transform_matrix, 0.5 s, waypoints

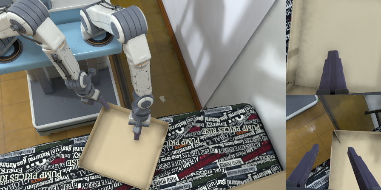R 527 130 78, 4 27 -96, 55 80 25, 62. L 703 252 70, 30 -12 -95, -37 -93 0, 0. Camera 1038 101 1247, -40 17 -90, 26 96 7
right matrix: -0.834 0.550 0.043 0.527 0.540 0.796 0.273 0.130 0.116 0.251 -0.961 0.078; gripper: 0.062
left matrix: 0.880 -0.370 0.298 0.703 -0.350 -0.929 -0.121 0.252 0.321 0.002 -0.947 0.070; gripper: 0.000

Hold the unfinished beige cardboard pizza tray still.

right matrix: -0.844 0.534 0.047 0.527 0.527 0.810 0.257 0.131 0.099 0.241 -0.965 0.075
left matrix: 0.883 -0.369 0.290 0.704 -0.350 -0.930 -0.118 0.248 0.313 0.002 -0.950 0.069
